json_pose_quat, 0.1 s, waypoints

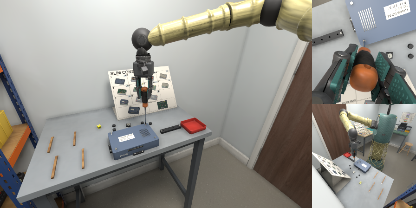R 765 -341 218, -1 -1 -100, 87 50 -1, 31. Base. Camera 329 110 472, 57 -70 -44, -77 -63 1
{"arm": {"position": [0.765, -0.341, 0.218], "rotation": [0.000, -0.500, -0.866, 0.005], "gripper": 0.031}, "base": [0.000, 0.000, 0.000]}

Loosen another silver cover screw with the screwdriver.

{"arm": {"position": [0.767, -0.341, 0.215], "rotation": [0.000, -0.288, -0.957, 0.000], "gripper": 0.022}}
